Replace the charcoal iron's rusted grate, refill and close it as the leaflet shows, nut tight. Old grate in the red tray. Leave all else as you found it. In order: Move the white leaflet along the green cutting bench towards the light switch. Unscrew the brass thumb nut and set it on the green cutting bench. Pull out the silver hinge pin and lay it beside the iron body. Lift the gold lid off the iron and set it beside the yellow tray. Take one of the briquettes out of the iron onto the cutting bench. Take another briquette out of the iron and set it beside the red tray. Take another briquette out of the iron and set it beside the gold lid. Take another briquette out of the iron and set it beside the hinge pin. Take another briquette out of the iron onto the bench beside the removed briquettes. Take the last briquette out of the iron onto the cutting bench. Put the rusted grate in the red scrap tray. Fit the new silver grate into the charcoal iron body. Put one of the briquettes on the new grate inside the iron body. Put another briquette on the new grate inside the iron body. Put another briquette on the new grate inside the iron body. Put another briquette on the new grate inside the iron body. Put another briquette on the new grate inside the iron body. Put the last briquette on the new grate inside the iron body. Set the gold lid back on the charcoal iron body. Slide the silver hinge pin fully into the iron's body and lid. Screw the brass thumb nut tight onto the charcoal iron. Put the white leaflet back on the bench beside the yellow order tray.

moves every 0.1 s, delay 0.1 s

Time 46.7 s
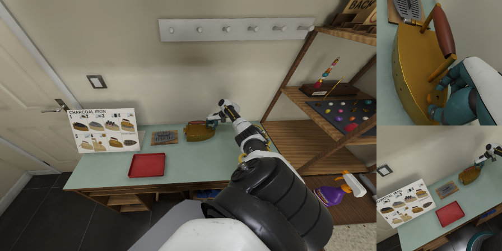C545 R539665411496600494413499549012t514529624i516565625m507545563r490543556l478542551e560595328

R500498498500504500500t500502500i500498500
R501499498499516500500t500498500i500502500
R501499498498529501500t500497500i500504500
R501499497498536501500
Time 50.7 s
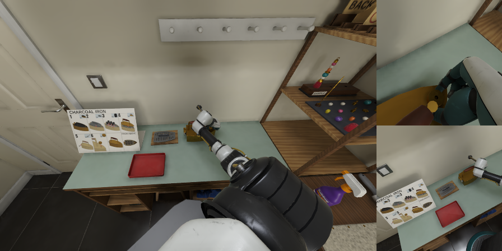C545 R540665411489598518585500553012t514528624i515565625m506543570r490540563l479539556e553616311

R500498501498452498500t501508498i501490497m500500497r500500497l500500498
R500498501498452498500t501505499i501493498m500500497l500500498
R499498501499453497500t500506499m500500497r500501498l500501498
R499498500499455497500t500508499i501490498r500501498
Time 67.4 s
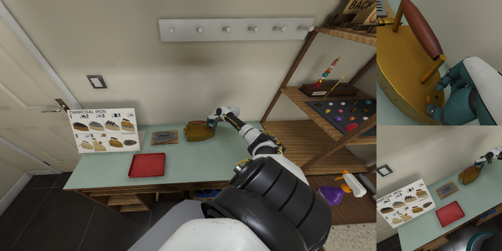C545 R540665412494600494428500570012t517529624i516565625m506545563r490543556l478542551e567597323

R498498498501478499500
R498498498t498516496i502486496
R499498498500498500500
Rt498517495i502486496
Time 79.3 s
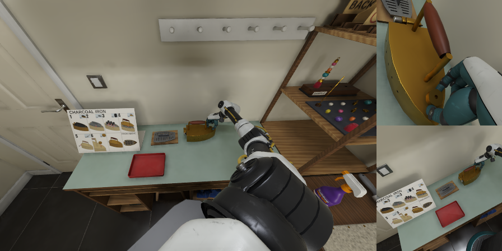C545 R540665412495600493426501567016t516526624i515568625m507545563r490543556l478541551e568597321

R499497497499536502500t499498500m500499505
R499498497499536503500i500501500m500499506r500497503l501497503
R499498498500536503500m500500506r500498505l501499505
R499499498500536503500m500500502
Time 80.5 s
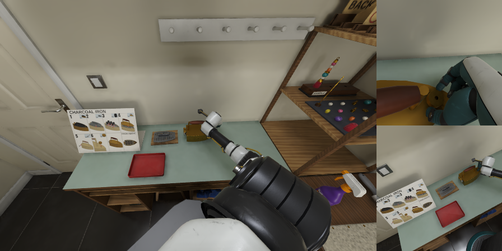C545 R540665411486598515573500568018t516524624i515570625m506543573r490540565l479539559e554615311

R498498498502529500500
R499499499
hold
hold
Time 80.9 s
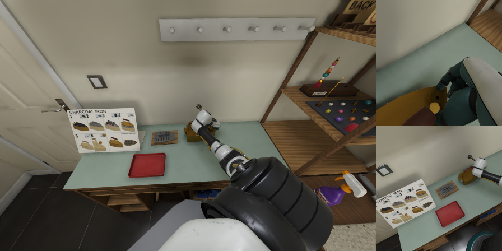C545 R540665411492597521592499539018t516524624i515570625m507543574r490540566l479539559e546616313

hold
hold
Rt499505500i500497500
hold
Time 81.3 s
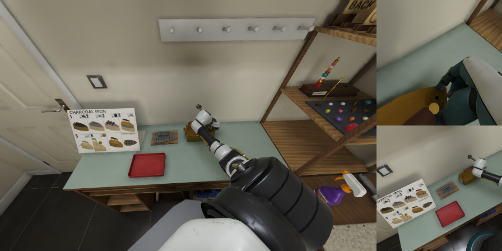C545 R540664411491597521592500540017t515525624i515570625m507543574r490540566l479539559e545616313

Rt500505500i500496500
Rt500499500i500496500
Rt500499500
Rt501510497i501493498m500500499r500500499
Rt502521494i503483495m500500497r500500497l500500498
Rt503527490i504477491
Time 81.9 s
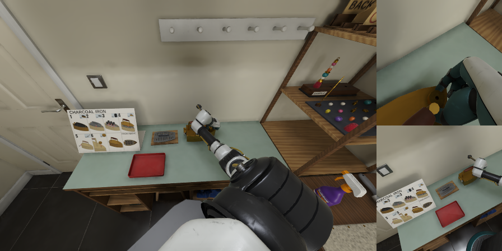C545 R540665411491597521592500540012t515528624i515565625m507543574r490540565l479539559e545616313

R500498499499492500500t502525492i503478492m500500497r500500497l501500497
R501498500498475500500t502524492m500500497r500500497
R502497500498460499500t503523492m500500497l501501498
R502498500498453499500t502521493i503481494m500500497r500500497l500500498
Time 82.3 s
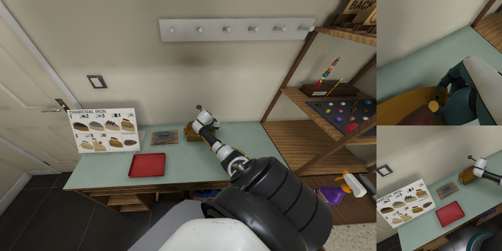C545 R540665411488598517583500556010t515529624i515565625m507543569r490540561l479539556e554615311

R501498500498451498500t502519494i503483495m500500497l500500498
R500498501498451497500t501518494i503485495m500500497r500501497l500500498
R500498501499452497500t501517495m500500497l500501498
R499498501500454498500t501515496i502486496m500500497r500501498l500501498
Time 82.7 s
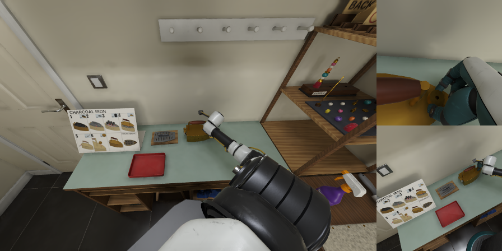C545 R540665411484599505534501594010t516529624i516565625m507544566r490541558l479540553e569608310

R499498500500457498500m500501498
R499498500501461498500t501516495r499501499l500501499
R499498500501464498500m500501499l500501499
R499499500501465498500r499501499
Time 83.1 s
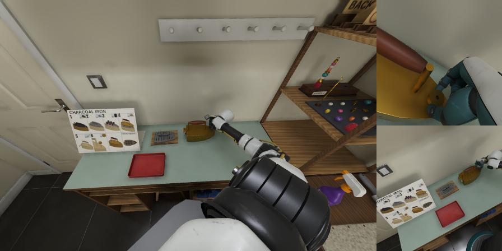C545 R539665411487599497480500598011t516529624i516565625m507544563r490542557l478541552e575600313

R499499500501464497500
R499499500502464498500
R499499500502464498500
R499499500502462498500
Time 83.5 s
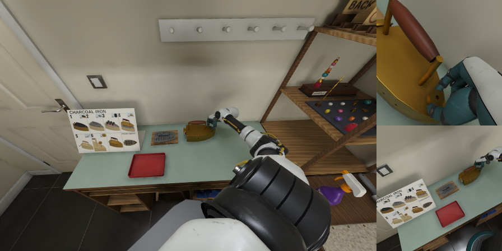C545 R540665411492599494438500579011t516529624i516565625m507545563r490542556l478542551e570597321

R498499499502464498500
R497498498501476499500
Rt498516495i502485495r500501499
hold
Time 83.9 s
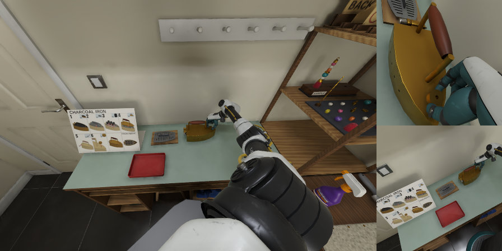C545 R540665412496600494413499550011t517529624i516565625m507545563r490542556l478542551e560595328

hold
R499499498500501500500t499512497i501490497
R499499499500504500500t500503499i500497499
R500499499499516500500t501499500i500501500
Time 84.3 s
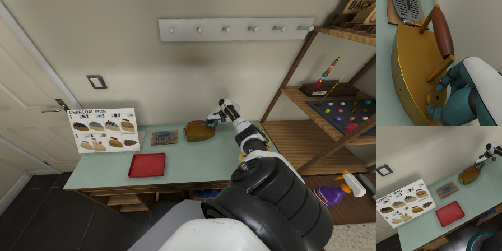C545 R539665412495600494413499550012t516528624i516565625m507545563r490543556l478542551e561595328

R501499499498528500500t501497500i500504500
R501499498498536501500
R500498497498536502500
R499497497499536502500t500498500m500499503r500498502l500499502
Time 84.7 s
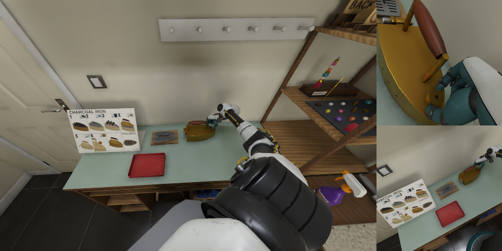C545 R540665411493600493436501577016t517525624i516568625m507545563r490543556l478542551e571597319

R498497498499536503500t499498500m500499506r500499503l500499503
R498498498499536503500i499501501m500500507r500498507l501497504
R499499498499536503500t498499500m500500506l501499505
R500499498500537502500m499500505
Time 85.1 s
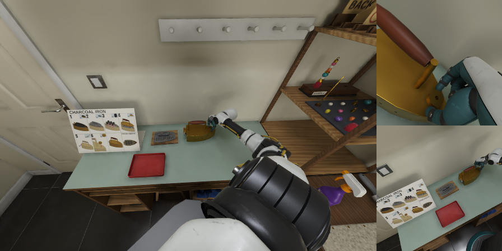C545 R539664411487599496477500597018t516524624i515570625m507544569r490540561l478539555e574601313

R500499498500541503500m499500502r500500502l500500503
R500498498500545503500m500500502r500500502
R499498498501550503500m500500502r500500502l500500502
R499498498502554502500r500500502
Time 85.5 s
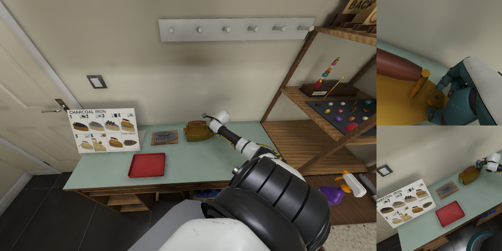C545 R540664411483598504531501595019t515523624i515570626m506544573r490540564l478539558e567609309

R498499498502556502500l501500501
R497498498502557502500
R497498498502544501500
R498498498501523500500
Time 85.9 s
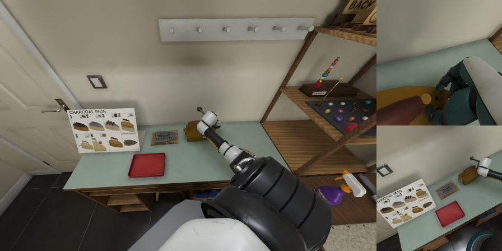C545 R540664411488598518586501551019t515523624i515570626m506543574r490540566l479539560e548616312

hold
R501499498500501500500
hold
hold
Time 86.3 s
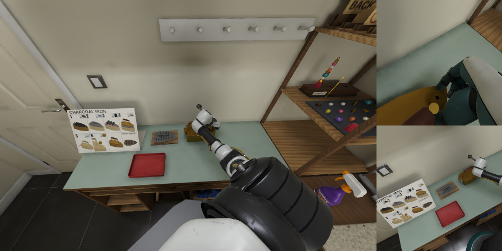C545 R540664411491597520592500540019t515523624i515570626m506543574r490540566l479539560e546616313

Rt500505500i500494500
hold
hold
Rt501503499i501493498
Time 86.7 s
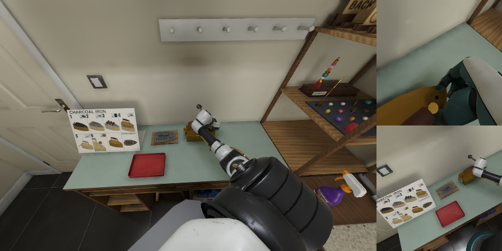C545 R540664411491597520591500540014t515527624i515567626m506543574r490540566l479539560e546616313

Rt501511497i502486496m500500498r500500498l500500498
Rt501517495i503481494m500500497r500500497
R499498499500496500500m500500497l501500497
R500498500499481499500t501518495i503481494m500500497r500500497
R501498500498465498500t502517495m500500497r500500497l501501497
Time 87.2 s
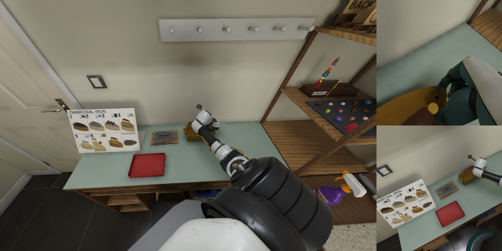C545 R540665411490598520590500543011t515528624i515565625m506544571r490540563l479539557e548616312

R501498500498455498500t502516495i502482494m500500497
R500498500498452498500t502515496i502484495m500500497r500500497l500500498
R500498501498452498500m500500497l500500498
R499498501499452497500t501514496i502485495m500500497r500501497l500500498
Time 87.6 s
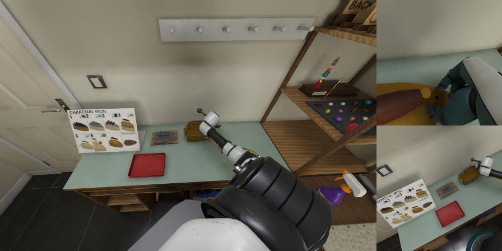C545 R540665411485598509552500585011t515528624i515565625m506544567r490540560l479540554e565611309

R499498500500454497500t501513497i502485496m500500497l500501498
R499498500500456497500t501512497i502486496
R499498500500460498500m500501498r500501499l500501499
R499498500500463498500t501511497i502486496l500501499
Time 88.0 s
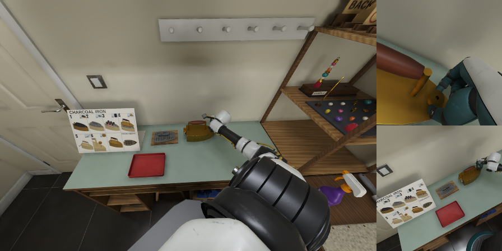C545 R539665411486599499495500600012t515528624i515565626m506544564r490541557l478541552e574602312

R499499500501465498500i502487496r500501499
R499499500501465498500t501510497r499501499
R499499499501465498500i502488497r499501499
R499499499501463498500t501514497i502486496
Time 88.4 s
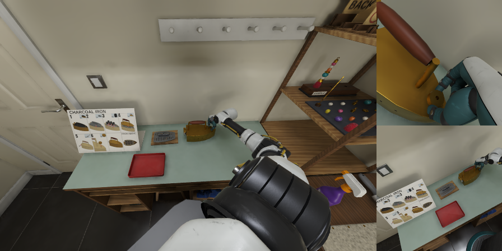C545 R540665412490599495452500587013t516527624i515565625m506545563r490542556l478541551e573598318

R499499499502462498500t501516496i503484495
R498499499502462498500i503483495r500501500
R498498498502472499500t499515496i502484495
hold
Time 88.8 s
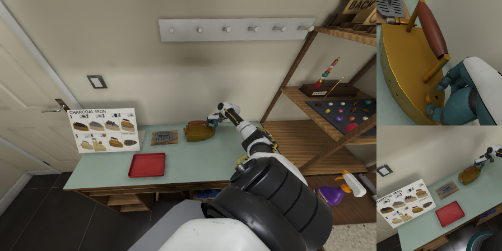C545 R540665412496600494417500556012t517528624i516564625m506545563r490543556l478542551e561595327

R499499497500496499500t499514496i502486496
Rt498513496i502487496
Rt499512497
Rt500508498i501492498
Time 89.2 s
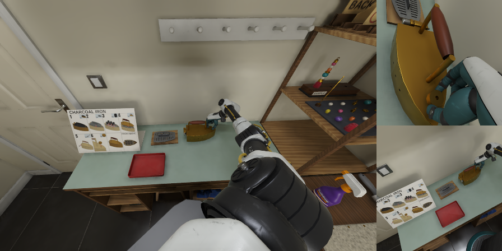C545 R539665412496600494413500550012t515528624i515564625m506545563r490543556l478542551e560595328

R499499498500501500500t501501500i500499500
R500499499500507500500t501498500i500502500
R501499499499519500500t501497500i500504500
R501498498498531501500t500497500i500504500
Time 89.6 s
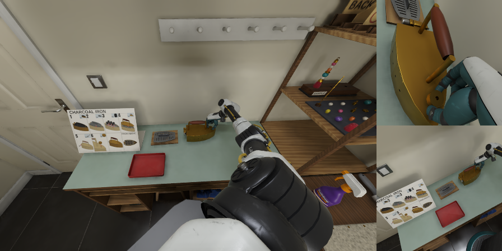C545 R540665412496600494416500554015t516525624i515566625m506545563r490543556l478542551e564596325

R500497497498536502500t500498500i500504500m500500501r500499501l500500501
R500497497499537502500t499499500i500502500m500499505r500498503
R499498497499536502500m500498507r500499503l501498505
R498498498500536503500m500499507r500499506l501499503
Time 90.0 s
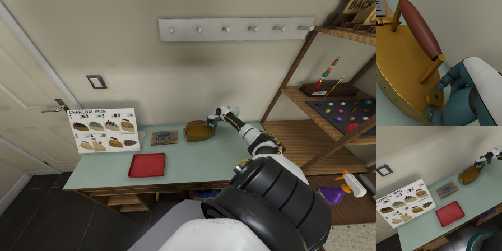C545 R540665411492599494448501586019t516523624i515570625m506544566r490542558l478541552e573598316

R498498498500536503500m500500506r500499505l501497504
R499498498500537503500m500501504r500500504l501498503
R500499498500540503500m500500502r500500502
R500499498500543503500m500500502r500500502l500500502
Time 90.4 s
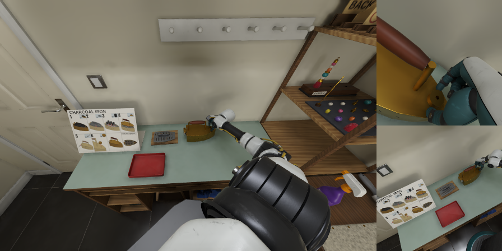C545 R539664411486599499493500600019t515523624i515570626m507543573r490541564l479538557e574604311

R500498498501547503500
R499497498501549503500r500500502
R499498498502551503500l500501501
R498499498502549502500
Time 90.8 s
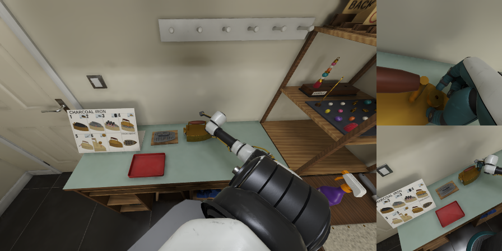C545 R540664411484598509551500586019t515523624i515570626m507543574r490541566l478538559e562612309

R498499498501534501500
R498499499500517500500
R500499499500504500500
hold
